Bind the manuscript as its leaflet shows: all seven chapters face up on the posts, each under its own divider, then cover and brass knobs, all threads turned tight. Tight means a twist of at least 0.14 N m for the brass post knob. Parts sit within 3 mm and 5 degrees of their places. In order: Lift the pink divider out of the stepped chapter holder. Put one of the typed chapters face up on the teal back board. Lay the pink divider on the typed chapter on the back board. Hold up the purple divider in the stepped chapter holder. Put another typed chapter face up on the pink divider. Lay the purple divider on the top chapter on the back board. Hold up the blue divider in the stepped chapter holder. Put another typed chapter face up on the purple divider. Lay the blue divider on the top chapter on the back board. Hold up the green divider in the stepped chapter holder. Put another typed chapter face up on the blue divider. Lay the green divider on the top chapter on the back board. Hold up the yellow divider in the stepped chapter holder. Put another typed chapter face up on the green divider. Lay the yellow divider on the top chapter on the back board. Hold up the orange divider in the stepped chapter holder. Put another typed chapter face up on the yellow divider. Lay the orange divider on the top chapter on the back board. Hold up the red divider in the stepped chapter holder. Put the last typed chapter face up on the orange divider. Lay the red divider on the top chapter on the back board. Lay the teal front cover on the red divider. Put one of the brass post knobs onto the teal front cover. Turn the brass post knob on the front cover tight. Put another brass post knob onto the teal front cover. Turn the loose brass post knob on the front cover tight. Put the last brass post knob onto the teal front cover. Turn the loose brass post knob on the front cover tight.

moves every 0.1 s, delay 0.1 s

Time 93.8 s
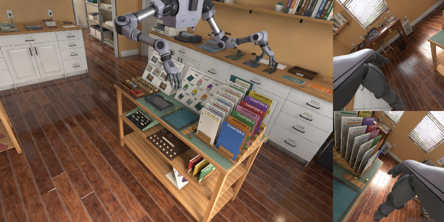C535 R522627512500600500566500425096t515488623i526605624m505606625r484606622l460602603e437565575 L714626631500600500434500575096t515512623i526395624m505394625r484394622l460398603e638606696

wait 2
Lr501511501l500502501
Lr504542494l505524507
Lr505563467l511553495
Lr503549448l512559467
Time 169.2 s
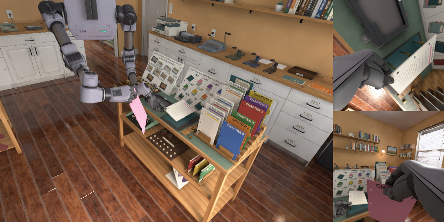C535 R469626463545566561585448493000t515541623i521552625m505550625r488543556l472541550e386602502 L515695542581521446497408461000t516459624i521446625m505450624r488457555l472460551e438635620

L501503501501500500500
L502504501
L502505501501499501500t501465481i498520490m500515491
L501505501
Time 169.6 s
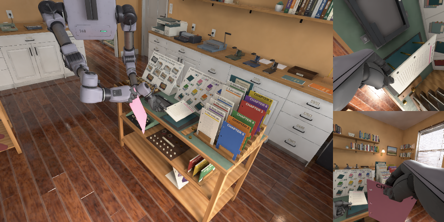C535 R469626463545566561585448493000t515541623i521552625m505550625r488543556l472541550e386602502 L516697543581522446498408460000t516459624i521446625m505450624r488457555l472460551e438635619

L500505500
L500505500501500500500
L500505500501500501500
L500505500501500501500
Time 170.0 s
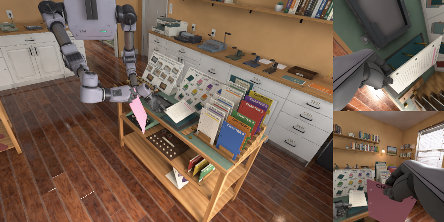C535 R469626463545566561585448493000t515541623i521552625m505550625r488543556l472541550e386602502 L516699543582523447499409459000t513459624i521446625m505449625r488457555l472460551e439635618

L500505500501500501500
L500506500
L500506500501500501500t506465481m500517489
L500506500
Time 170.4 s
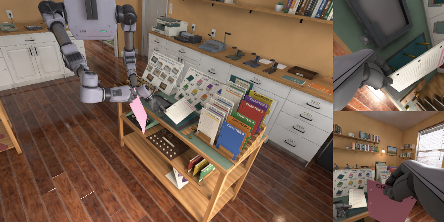C535 R469626463545566561585448493000t515541623i521552625m505550625r488543556l472541550e386602502 L516701543581525447500409458000t512459624i521447624m505448625r488457555l472460551e439636617

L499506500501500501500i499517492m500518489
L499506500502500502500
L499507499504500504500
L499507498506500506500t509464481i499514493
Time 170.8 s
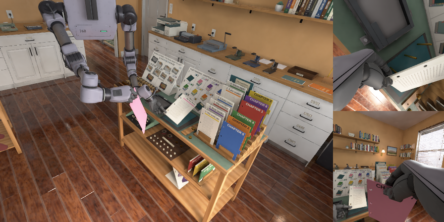C535 R469626463545566561585448493000t515541623i521552625m505550625r488543556l472541550e386602502 L517703543581528448502410455000t511460624i521450624m505447625r488457555l472460551e440636616

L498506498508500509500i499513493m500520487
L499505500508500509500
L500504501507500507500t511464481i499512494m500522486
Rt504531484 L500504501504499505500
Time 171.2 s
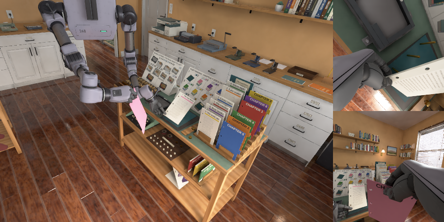C535 R469626463545566561585448493000t515541623i521552625m505550625r488543556l472541550e386602502 L516705543577541451510416447000t509460624i521451623m505446626r488457555l472460551e441637613

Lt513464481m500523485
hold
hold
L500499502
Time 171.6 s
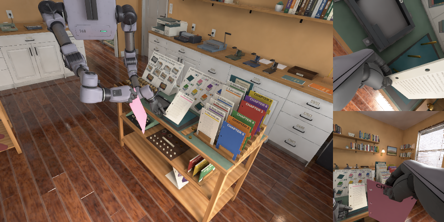C535 R469626463545566561585448493000t515541623i521552625m505550625r488543556l472541550e386602502 L516706542576543452513417445000t510460624i521451623m505445627r488457555l472460551e442637612

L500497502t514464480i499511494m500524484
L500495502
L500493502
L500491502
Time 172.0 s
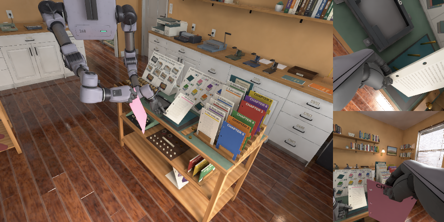C535 R469626463545566561585448493000t515541623i521552625m505550625r488543556l472541550e386602502 L516704542576544452513417445000t512459624i521448624m505446626r488457555l472460551e442637612

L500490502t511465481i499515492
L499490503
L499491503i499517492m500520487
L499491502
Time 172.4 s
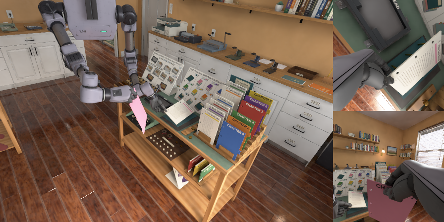C535 R469626463545566561585448493000t515541623i521552625m505550625r488543556l472541550e386602502 L516699543576544452513418445000t517459624i521446625m505451624r488457555l472460551e442637614

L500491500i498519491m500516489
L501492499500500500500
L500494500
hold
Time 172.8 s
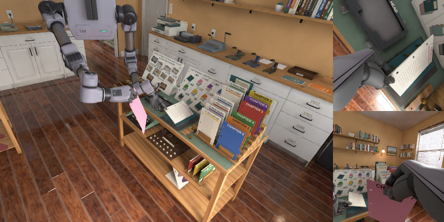C535 R469626463545566561585448493000t515541623i521552625m505550625r488543556l472541550e386602502 L516697543576544452513418445000t518459624i521446625m505451624r488457555l472460551e442636615

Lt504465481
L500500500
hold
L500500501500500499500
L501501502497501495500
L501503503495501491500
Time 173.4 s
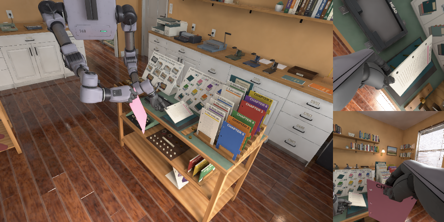C535 R469626463545566561585448493000t515541623i521552625m505550625r488543556l472541550e386602502 L516696543576543452512417445000t517459624i521445625m505451624r488457555l472460551e442636615

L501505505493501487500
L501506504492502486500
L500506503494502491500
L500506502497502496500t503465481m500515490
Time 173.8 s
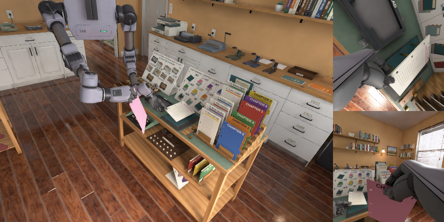C535 R469626463545566561585448493000t515541623i521552625m505550625r488543556l472541550e386602502 L517697545581525447497412453000t518459624i521445625m505451623r488457555l472460551e439635619

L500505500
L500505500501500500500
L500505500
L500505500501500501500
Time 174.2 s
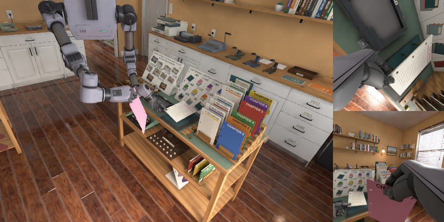C535 R469626463545566561585448493000t515541623i521552625m505550625r488543556l472541550e386602502 L517699545581524446495411454000t517459624i521445625m505451624r488457555l472460551e439635619

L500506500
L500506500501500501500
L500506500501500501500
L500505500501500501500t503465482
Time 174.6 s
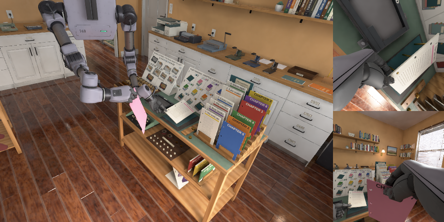C535 R469626463545566561585448493000t515541623i521552625m505550625r488543556l472541550e386602502 L517702545581525446496412453000t516459624i521446625m505450624r488457555l472460551e440635618

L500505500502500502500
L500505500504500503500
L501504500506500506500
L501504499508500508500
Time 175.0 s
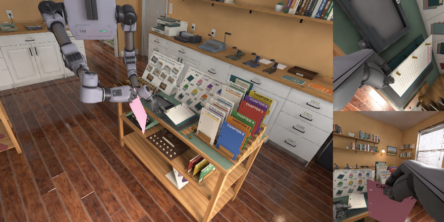C535 R469626463545566561585448493000t515541623i521552625m505550625r488543556l472541550e386602502 L517704545579531448500414449000t516459624i521445625m505451623r488457555l472460551e440636617

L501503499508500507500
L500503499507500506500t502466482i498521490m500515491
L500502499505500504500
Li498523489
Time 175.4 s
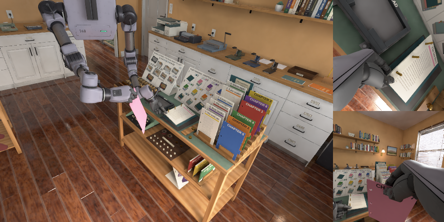C535 R469626463545566561585448493000t515541623i521552625m505550625r488543556l472541550e386602502 L517706545576543451507420441000t517458624i521444626m505450624r488457555l472460551e442637614

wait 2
Lt500482493i499512495m500508495
Lt500499500i500501500m500501500
Lt500501500i500499500m500499500
hold
Lt499500499i500500499m500500499
Lt499501499i500500499m500499499
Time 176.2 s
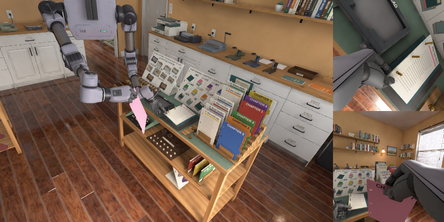C535 R469626463545566561585448493000t515541623i521552625m505550625r488543556l472541550e386602502 L517706545576544452508420440000t517460625i521441626m505448625r488457555l472460551e442637613

Lt499505499i500496499m500495499
Lt498508500i500495499m500492500r500502505l500502504
Lm500493501r500501505l501503505
Lt499502501r500501505l501502506
Li500501500r500501505l500501504
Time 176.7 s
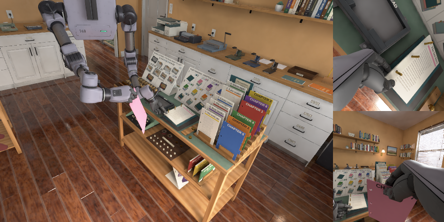C535 R469626463545566561585448493000t515541623i521552625m505550625r488543556l472541550e386602502 L517706545576544452508420440013t516467624i522436625m505442624r488458559l473462554e442637613

Lm500497502r500501505l500500503
L500500501i500502500m500496502r500501504
L500498500i500502500l500500501
L498497501i500502500m500496501
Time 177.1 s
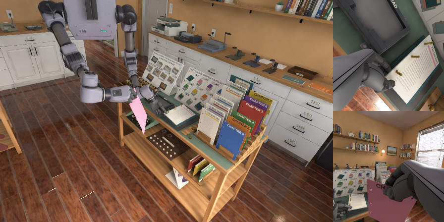C535 R469626463545566561585448493000t515541623i521552625m505550625r488543556l472541550e386602502 L517706545576544452508421440013t515467625i522436625m505441625r489460565l473463559e442637613

L494497504i500502500m500499500
L489498507m500501500
L485499510
L485498509m500502500
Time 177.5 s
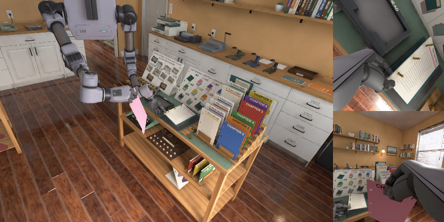C535 R469626463545566561585448493000t515541623i521552625m505550625r488543556l472541550e386602502 L514705547576544452508421440014t515467625i522438625m505438626r489460566l473463559e440636615

L487498508m500501499
L491499505i500501500
hold
Li500501500
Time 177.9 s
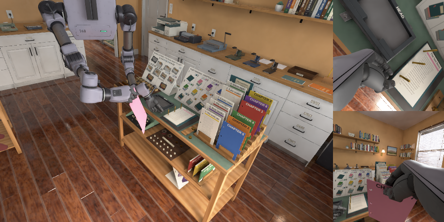C535 R469626463545566561585448493000t515541623i521552625m505550625r488543556l472541550e386602502 L509704550576544452508421440012t515467625i522439625m505440625r489460566l473463559e435635618

hold
hold
L500493501
L500484501
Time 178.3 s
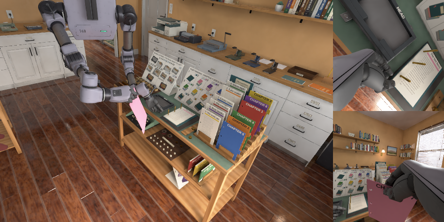C535 R469626463545566561585448493000t515541623i521552625m505550625r488543556l472541550e386602502 L509704550576544452508420440012t515467625i522440625m505440625r489460566l473463559e435635618

L499472500500500499500
L499462497500501497500t500501499i500498500m500498500
L500457489500506491500t500504499i500495500m500495500
L502454481501510483500t500504500
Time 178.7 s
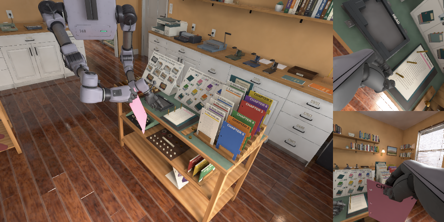C535 R469626463545566561585448493000t515541623i521552625m505550625r488543556l472541550e386602502 L509693550576543451506420440012t515467625i522439625m505439625r489460566l473463559e433634621

L502454473502514476500
L501454467502517472500
L498457466503518472500
L495461468504517473500
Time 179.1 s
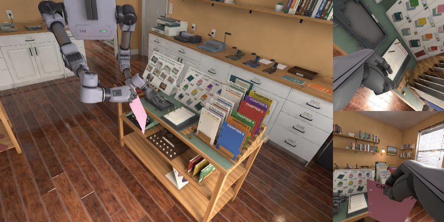C535 R469626463545566561585448493000t515541623i521552625m505550625r488543556l472541550e386602502 L509674539575522438472425440021t515471624i522435625m505435625r489460566l473463559e427633620

Ri498480489m500483489 L493470473504514478500
L491475476503513482500
L488475475504514482500
L485472471507516479500
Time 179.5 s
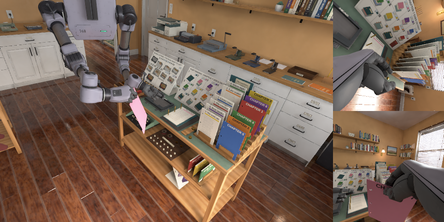C535 R469626463545566561585448493000t515541623i521552625m505550625r488543556l472541550e386602502 L506659527565503424439442446021t515471625i522435625m505435625r489460566l473463559e425633619

L482472469508516478500
L481476472507515480500
L481480476507514482500
L481483477508513483500
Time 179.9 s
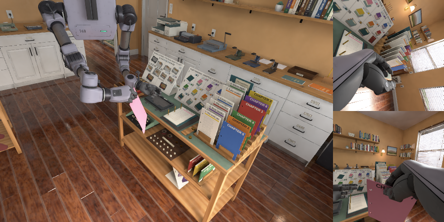C535 R469626463545566561585448493000t515541623i521552625m505550625r488543556l472541550e386602502 L498648515547494412415469457021t515471625i522435625m505435625r489460566l473463559e426634618

L476483472511515479500
L469482465514518475500
L465484464516519474500
L466487466517518475500
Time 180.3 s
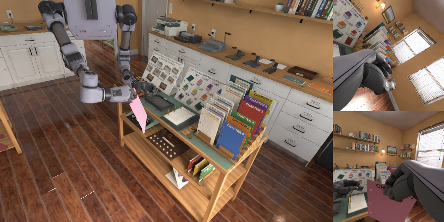C535 R469626463545566561585448493000t515541623i521552625m505550625r488543556l472541550e386602502 L487640503526498404404501474021t515471625i522435625m505435625r489460566l473463559e428634617

L474492475513514481500
L483496485508509488500
L492498493504505494500
hold
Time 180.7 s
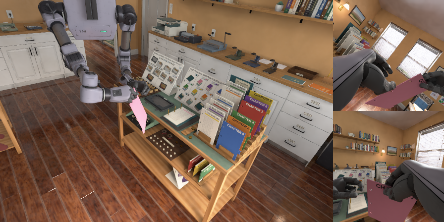C535 R469626463545566561585448493000t515541623i521552625m505550625r488543556l472541550e386602502 L475637492509511401405531495021t515471625i522435625m505435625r489460566l473463559e428635615

hold
hold
L500501493501501499500
L500502485
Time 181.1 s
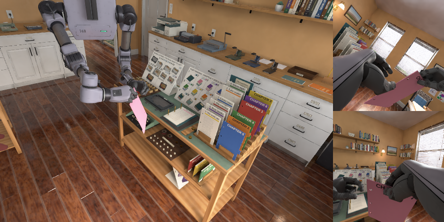C535 R469626463545566561585448493000t515541623i521552625m505550625r488543556l472541550e386602502 L474637492507512401406533497021t515471625i522435625m505435625r489460566l473463559e429635615

L501503478
L501503476
L500503478
L500503483t500497500i500502500m500501500
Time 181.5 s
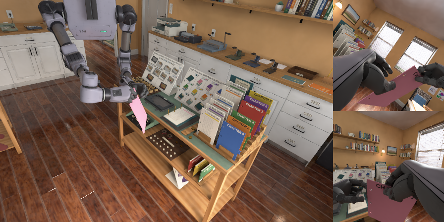C535 R469626463545566561585448493000t515541623i521552625m505550625r488543556l472541550e386602502 L474638484507513401406534498021t515471625i522435625m505435625r489460566l473463559e430637608

L500502491t500494500i500505500m500504500
L500500497m500504500
Lt500495500i500505500m500504500
Lt500495500i500505500m500505500
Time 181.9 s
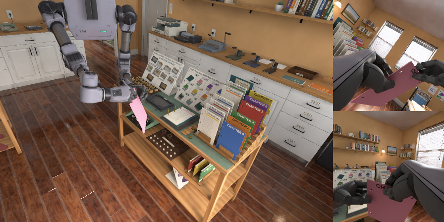C535 R469626463545566561585448493000t515541623i521552625m505550625r488543556l472541550e386602502 L474638479507513401406534498013t515466625i522439625m505438625r489460566l473463559e430637603

Lt500495500i500505500
Lt500495500i499505500m500505500
Lt500495500i499505500m500505500
Li500505500m500505500
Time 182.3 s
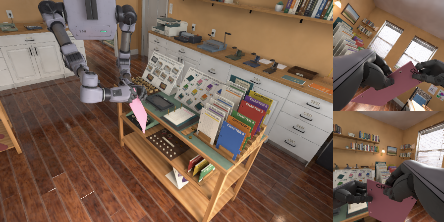C535 R469626463545566561585448493000t515541623i521552625m505550625r488543556l472541550e386602502 L474639479507513401406534498002t515461625i521444626m505443625r489460566l473463559e430637603

Lt500498499i500502499m500503500
Lt502485494i499507497m500505497r500500499l500500499
Lt504471486i499513494m500511493r500500497l500500498
Lt505463479i498519491m500515490l500500497
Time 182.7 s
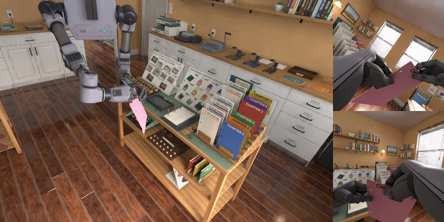C535 R469626463545566561585448493000t515541623i521552625m505550625r488543556l472541550e386602502 L474639479507513401406534498000t515460625i521447626m505447626r489460566l473463559e430637603

Lr500500497
Rt503524489i499484492m500487492 Li498520490m500516490r500500497l500500498
Rt501509497i500495498m500495498 Ll500500498
Rt500499500i500501500m500501500 Lr500500497l500500498
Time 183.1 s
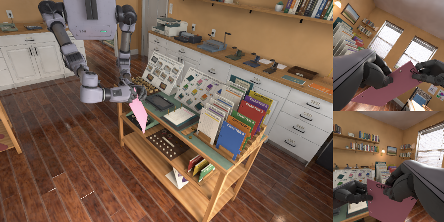C535 R469626463545566561585448493000t515541623i521552625m505550625r488543556l472541550e386602502 L474638479507513401406534498000t514457624i521447625m505447625r489460562l473463556e430637603

hold
Lr500499497l500499498
Rt500500499i500500499m500501500
Rt500498500i500502500m500503500
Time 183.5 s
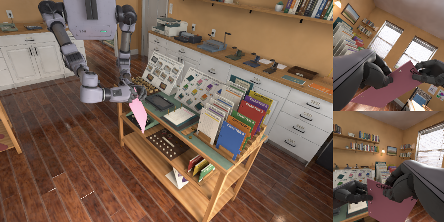C535 R469626463545566561585448493000t515538624i521554625m505552625r488543556l472541550e386602502 L474639479507513401406534498000t514457624i521447625m505447625r488459558l473462554e430637603

Rt500493500i501507500m500509500r500499503l500499502 Lr500499499l500499498
Ri501508500r500498506l500499504
Rt500496500i500505500r500498506l500499504
Rt500500501r500499505l500499505 Lt507466481r500499499l500499499
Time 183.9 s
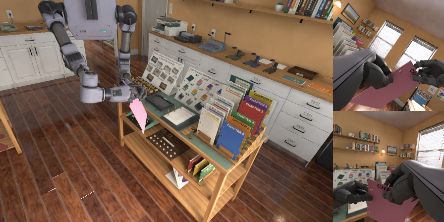C535 R469626463545566561585448493012t515533624i522560625m505559625r488541559l472540552e386602502 L474639479507513401406534498000t514457624i521447625m505447624r488458557l472461551e430637603

Rr500499504l500499504
R499499499r500500503l500499504 L501501501
R497495495l500499502 L502504506
R492490490r500500501 L505508513500500501500
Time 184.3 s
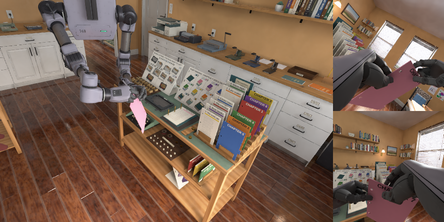C535 R468626463545566561585448493014t515532625i522562625m505561625r489540565l473538558e386602502 L474639479507513401406534498000t515457624i521447625m505447624r488457556l472460550e430637603

R484486486500501501500 L513512522498499508500
R475486485 L522515530495498516500
R461493488500503502500 L530518538493497524500
R448502491500505504500 L535519542492496529500
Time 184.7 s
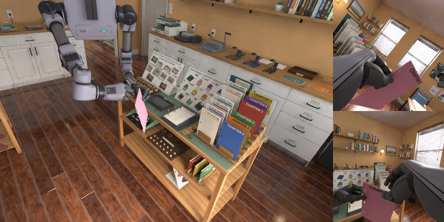C535 R464622459545566560586449492014t515533625i522562625m505561625r489540566l473538559e382602500 L478643486506512401404526497000t515457624i521447625m505447624r488457556l472460550e434637611

R439508494500507505500 L538520546491495532500
R438508495500507505500l500500501 L536520544491494531500
R437508494501506505500 L532518538492493527500
R435508493501506505500 L526517532494493523500
